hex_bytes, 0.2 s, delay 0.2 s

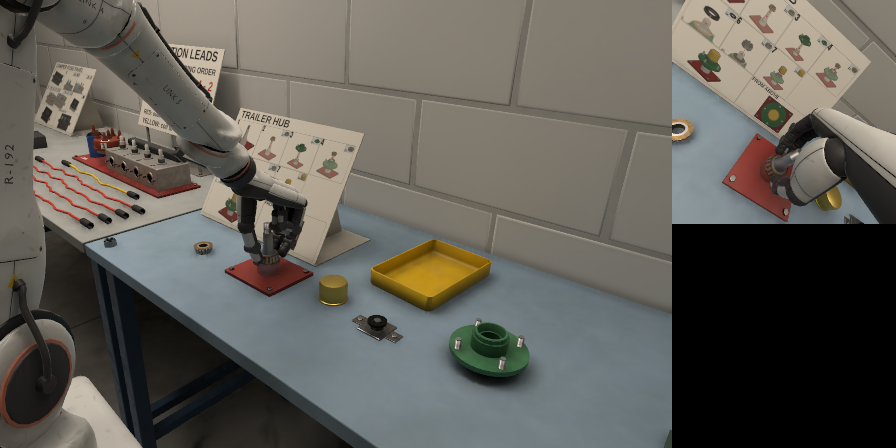R -126 436 894, 1 100 0, 65 0 76, 36, tips 20 38 177, 34 96 178, 8 93 177, -14 61 80, -31 59 72. Camera 492, 1 39 92, 100 -2 0

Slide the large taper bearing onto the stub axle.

8047FA7F38008008008D68027B17F38008567FF80086F7FF8007F38337FE7FD82B
